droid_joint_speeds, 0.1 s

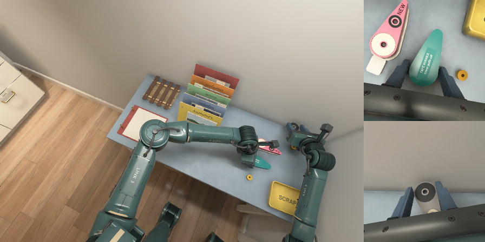R joints 57 6 -22 60 -153 58 -6, 752 -115 868, 76 30 -57, 37 -93 1, 44. L joints 92 18 -99 76 -78 58 -19, 546 -25 817, 10 -42 -90, -96 -26 1, 60. Torso joints 264. Base. Camera 234 143 1567, 36 21 -91, 54 -84 2

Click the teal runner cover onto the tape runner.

[0.00, 0.00, 0.00, -0.01, 0.00, 0.00, 0.00, 0.68, 0.00, 0.00, 0.00, 0.00, 0.00, -0.01, 0.00, 0.82, 0.000, 0.000, 0.000, 0.00]
